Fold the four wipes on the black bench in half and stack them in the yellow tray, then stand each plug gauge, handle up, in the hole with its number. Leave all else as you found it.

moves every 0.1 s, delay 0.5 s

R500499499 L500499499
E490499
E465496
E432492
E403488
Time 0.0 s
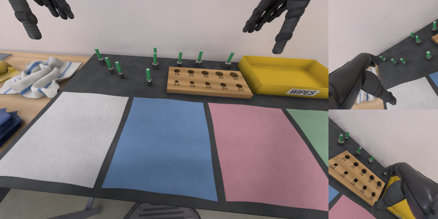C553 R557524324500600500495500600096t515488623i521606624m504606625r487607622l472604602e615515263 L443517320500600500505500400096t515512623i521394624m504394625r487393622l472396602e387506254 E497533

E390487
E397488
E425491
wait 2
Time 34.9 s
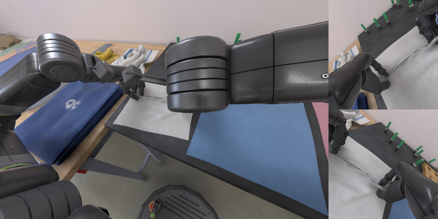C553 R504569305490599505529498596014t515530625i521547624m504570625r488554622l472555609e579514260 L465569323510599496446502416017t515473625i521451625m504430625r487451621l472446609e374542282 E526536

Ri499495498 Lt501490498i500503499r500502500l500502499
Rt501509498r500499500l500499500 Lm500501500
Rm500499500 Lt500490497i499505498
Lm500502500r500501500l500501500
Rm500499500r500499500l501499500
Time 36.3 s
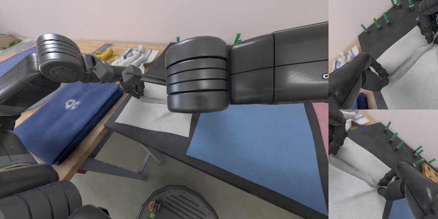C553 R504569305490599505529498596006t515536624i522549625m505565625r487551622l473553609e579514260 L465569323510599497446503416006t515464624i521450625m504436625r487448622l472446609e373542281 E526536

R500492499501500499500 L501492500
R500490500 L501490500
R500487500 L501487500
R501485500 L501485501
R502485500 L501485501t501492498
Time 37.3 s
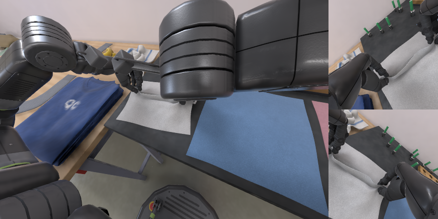C553 R504562305491599506529496596004t514537624i522549625m505564624r487550622l473552609e578510258 L465562323510599497446503416005t515463624i521450625m504436625r487448622l472446609e375540283 E526536

R502486500 L502486501
R502488500 L501487501i500508497r500501500l500501500
R501490500 L501490500
L501494499i499508497
R500497499
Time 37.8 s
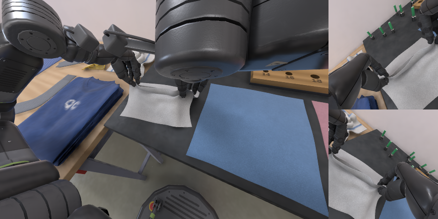C553 R504555306491599506529496596004t514537624i522549625m505564624r487550622l473552609e578508257 L465555324510599497446503416005t515463624i521450626m504436625r487448622l472446609e377538286 E526536

L500498499m500501500
hold
hold
Lt502492498
hold
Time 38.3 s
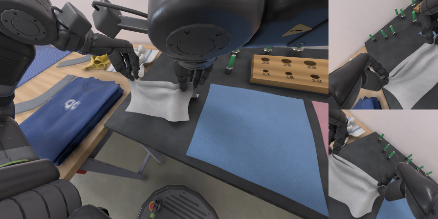C553 R505550307491599506529496596004t514537624i522549625m505564624r487550622l473552609e577506256 L466550325510599497446503416004t515462624i522450626m504436625r487449622l472447609e378536287 E526536

R501497499 L501497499
R502495500 L501495500
R502491501 L501491501r500501500
R503488502 L502488503
R503486502 L502486503
R503486503500501501500 L502486503l500501500
R503486503 L502486503
R503486503 L502485504
R503485502 L502485504501500500500e504491502
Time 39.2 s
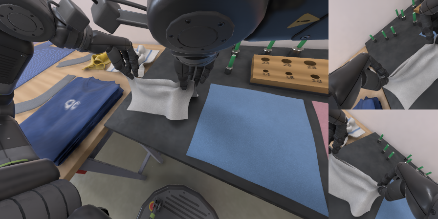C553 R505549307491599506529496596004t514537624i522549625m505564624r487550622l473552609e578505255 L466548325510599497446503416003t514462624i521450626m504437625r487449622l472447609e379535288 E526536

R503485502 L502485503e504491502
R504485502 L502485503
R504486502 L502486503
R507486503 L506486503
R512485502501500500500 L512485502501499499500
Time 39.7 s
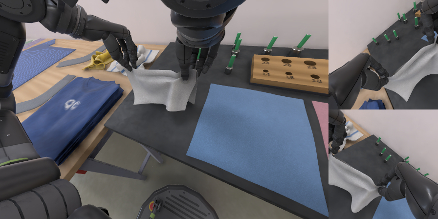C553 R506542309490599506530497595004t514537624i522549625m505564624r487550622l473552609e577504254 L467542327510599496446503416003t514462624i521450626m504437625r487450622l472448609e382533290 E526536

R517484501502500499500 L517484501502500499500
R520485501502500499500 L519484501502500499500
R520485501502500499500 L519484501502500499500
R519485501502500500500 L519485502502500499500
R519485501502500499500 L519485501502500499500
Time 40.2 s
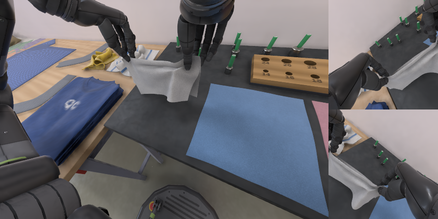C553 R508536311491599506530497595004t514537624i522549625m505564624r487550622l473552609e577502253 L468536330510599497446503416003t514462624i521450626m504437625r487450622l472448609e384529292 E526536

R519485501502500499500 L519484501502500498500
R519484501502500499500 L519484501502500498500
R519484501502500500500 L519485501502500498500
R521487499502500500500 L521488498502500499500
R524491495502500499500 L524491495
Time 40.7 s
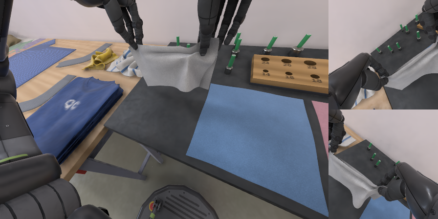C553 R516529312492599509530494595004t514537624i522549625m505564624r487550622l473552609e582501249 L476529331512599500446506416003t514461624i521450626m504437625r487450622l472448609e391523297 E526536

R526494491 L527494492502500500500e518487506
R527495490501500500500 L527494490e519486505
R528495490501500500500 L527494489502500499500e520487505
R527495490 L527495490e519489505
R527495490501500499500 L527496491
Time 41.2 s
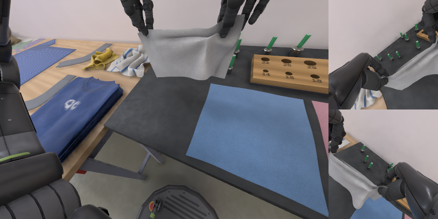C553 R526522314492599512530491595004t514537624i522549625m505564624r487550622l473552609e587500245 L485522332515599503446510416003t514461624i521450626m504437625r487450622l472448609e398518300 E526536

R527495490 L527495491501500499500
R528495490501500500500 L527494490
R527495491501500500500e517505481 L527495490501500499500
R527495491e516505481 L527495490501500499500
R527495490501500499500 L527495491
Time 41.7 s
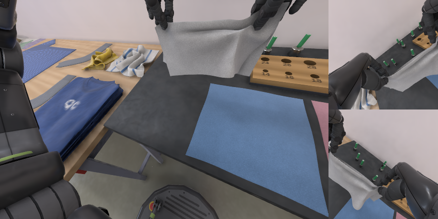C553 R538520310493599514530489595004t514537624i522549625m505564624r487550622l473552609e596503238 L498520328515599505446512416003t514461624i521450626m504437625r487450622l472448609e407512303 E526536

R523495491 L523495492501500499500
R519496493501500500500 L518496493
R511497496501500500500 L511497495
hold
hold
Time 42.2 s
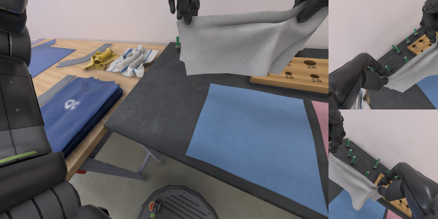C553 R553518305494599516530487595004t514537624i522549625m505564624r487550622l473552609e606506228 L512518324517598506447514417003t514461624i521450626m504437625r487450622l472448609e420505305 E526536

hold
R500499499
hold
hold
hold
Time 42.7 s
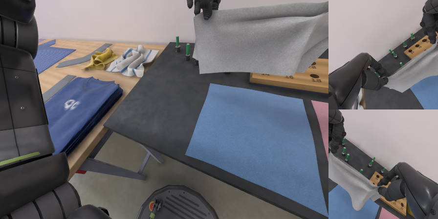C553 R559517303494598517529485594004t514537624i522549625m505564624r487550622l473552609e608507225 L519517322517598507447515417003t514461624i521450626m504437625r487450622l472448609e424504306 E526536

E491495
E468480
E437462
L500499499 E412447
E407445
E426456
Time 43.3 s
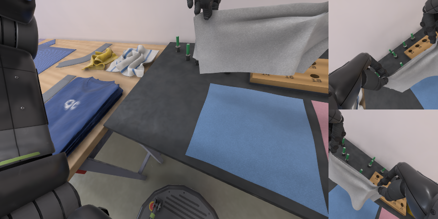C553 R559517303494598517529485594004t514537624i522549625m505564624r487550622l473552609e609507225 L519517322517598507447515417003t514461624i521450626m504437625r487450622l472448609e424504306 E526536

hold
hold
hold
hold
hold
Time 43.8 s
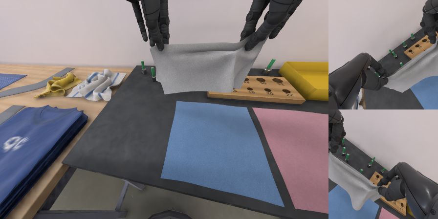C544 R532520316489598514498485599004t514537624i522549625m505564624r487550622l473552609e604510257 L488520321514598512476515404003t514461624i521450626m504437625r487450622l472448609e403507275 E506524

hold
hold
B500498500
B500493500
B501485500
B501476500
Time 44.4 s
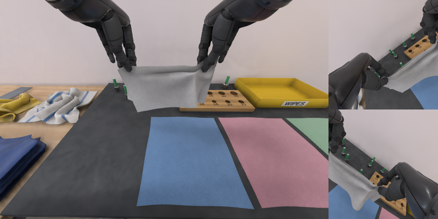C541 R523521318488598513488485598004t514537624i522549625m505564624r487550622l473552609e600512266 L478521318513598513486515402003t514461624i521450626m504437625r487450622l472448609e399508264 E500520

B502468499
B502460499
B503453499
B502447500
B503441499
B503436499
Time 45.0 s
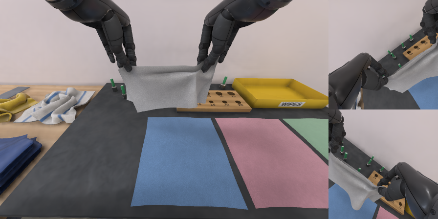C541 R523521318488598513488486598004t514537624i522549625m505564624r487550622l473552609e603512266 L479521318513598513486515402003t514461624i521450626m504437625r487450622l472448609e402508265 E500520

B504432499
B504428499
B504426499
B503426499
B503425499
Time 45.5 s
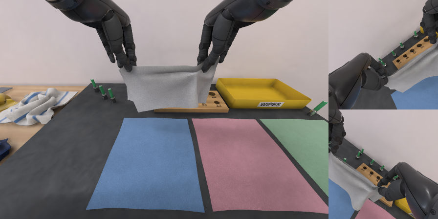C541 R523521318488598513488485598004t514537624i522549625m505564624r487550622l473552609e604512266 L478521318513598513486515402003t514461624i521450626m504437625r487450622l472448609e402508265 E500520

B504424499
B504425499
B504428499
B503432499
B503435499
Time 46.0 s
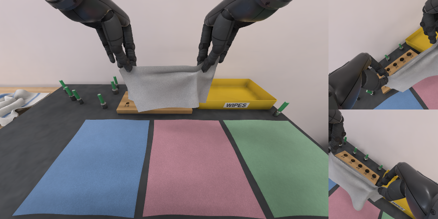C541 R523522318488598513488486598004t514537624i522549625m505564624r487550622l473552609e600512266 L478521318513598513485515402003t514461624i521450626m504437625r487450622l472448609e398508264 E500520

B503441499
B503447499
B502454499
B502460499
B502468500
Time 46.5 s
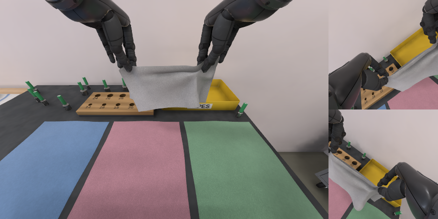C541 R523521318488598513488486598004t514537624i522549625m505564624r487550622l473552609e600512266 L478521318513598513485515402003t514461624i521450626m504437625r487450622l472448609e399508264 E500520

B501476500
B500484500
hold
hold
hold
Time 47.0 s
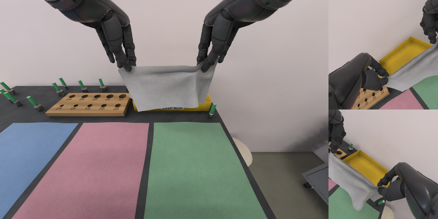C541 R522521318488598513488485598004t514537624i522549625m505564624r487550622l473552609e601512267 L478521318513598513486515402003t514461624i521450626m504437625r487450622l472448609e400508264 E500520

hold
hold
hold
hold
hold
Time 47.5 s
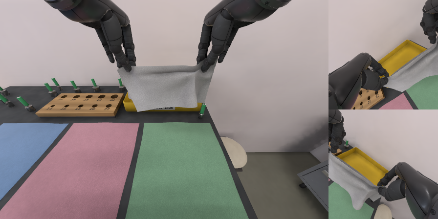C541 R522521318488598513488485598004t514537624i522549625m505564624r487550622l473552609e599512266 L478521318513598513486515402003t514461624i521450626m504437625r487450622l472448609e398508264 E500520

hold
hold
hold
hold
hold
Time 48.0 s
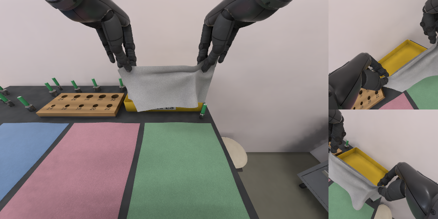C541 R523521318488598513488485598004t514537624i522549625m505564624r487550622l473552609e600512266 L478521318513598513486515402003t514461624i521450626m504437625r487450622l472448609e399508264 E500520

hold
hold
hold
hold
R500499503 L500499503
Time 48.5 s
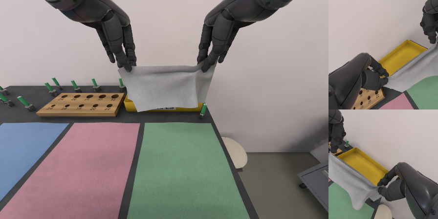C541 R523521318488598513488485598004t514537624i522549625m505564624r487550622l473552609e600512266 L478521318513598513486515402003t514461624i521450626m504437625r487450622l472448609e399508264 E500520

R499499507 L499499507
R498499514 L498499513
R498499517 L498499517
R497499520 L498499520
R497499520501499500500 L498499520
R497499520 L497499519500499500500
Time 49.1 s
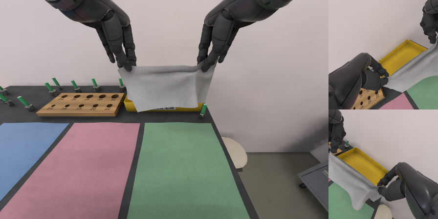C541 R523521318488598513488485598004t514537624i522549625m505564624r487550622l473552609e600512266 L478521319513598513486515402003t514461624i521450626m504437625r487450622l472448609e399508265 E500520

R498499519 L497499519
R498498519 L498499519
R498498520 L498499520
R497499520 L498499520501500500500e508499505
R498500519 L498500519501499500500e507501505
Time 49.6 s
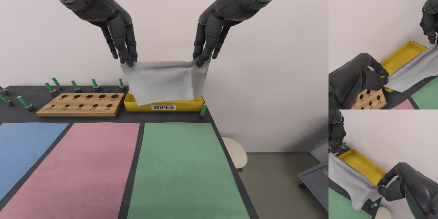C541 R522521327488598513488486598004t514537624i522549625m505564624r487550622l473552609e596513269 L477521327513598513485515402003t514461624i521450626m504437625r487450622l472448609e401510267 E500520

R499504514500499500500 L498503514500499500500e506502505
R500508510499499500500 L500509509
R500511507498500500500 L500511507499500500500
R500511506 L500512506499500500500
R500511505499500500500 L500511506498500501500
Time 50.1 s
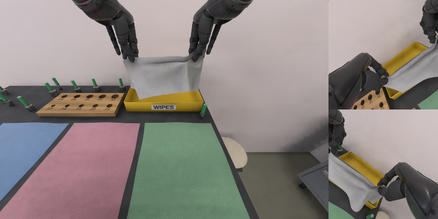C541 R520521338488598513487485598004t514537624i522549625m505564624r487550622l473552609e591513273 L476522338512598513486515402003t513461624i521450626m504437625r487450622l472448609e405510270 E500520

R500512506499500500500 L500512506
R500512507498500500500 L501511506498500500500
R500512506 L500512506498500500500
R500510504498500499500 L500511504498500500500
R500509503 L500510503
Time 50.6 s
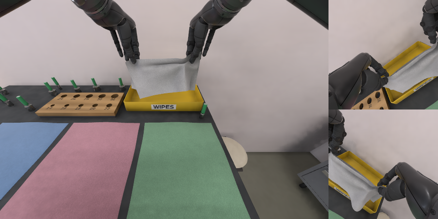C541 R520525342488599511487487598004t514537624i522549625m505564624r487550622l473552609e590515275 L476525342512599512487513402003t513461624i521450626m504437625r487450622l472448609e406512272 E500520

R500509503498500500500 L500508502499500500500
R500509503498500500500 L499509502498500500500
R500509502498500500500 L500509503498500500500
R500509502 L500509503498500500500
R500509502499500500500 L500509502498500501500
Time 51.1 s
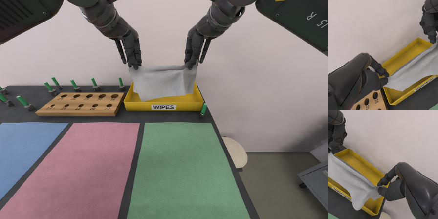C541 R520531345488599508487490599004t514537624i522549625m505564624r487550622l473552609e590518276 L476532345512599508487510401003t513461624i521450626m504437625r487450622l472448609e407515274 E500520

R500509503498500500500 L500509502
R500508504 L500508504499500500500
R500508505 L500507506e502502502
R500507506 L500507506499500500500
R500506506 L500506506
